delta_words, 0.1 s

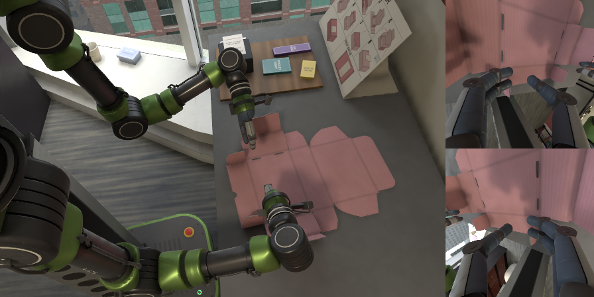R 28 878 373, -9 89 45, 16 46 -87, 23, tips 0 -21 145, 12 20 147, -12 20 146. L -15 878 585, 11 89 -45, 20 -46 -87, 23, tips 0 21 145, 12 -19 147, -12 -20 147. Base. Camera 1789, -10 84 54, 99 11 0

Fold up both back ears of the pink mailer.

R right 72 up 6 near 13 cw 2 open 1t500500500i500500500m500500500 L right 61 up 5 away 40 ccw 2 open 1t500500500i500500500m500499501 B500500500
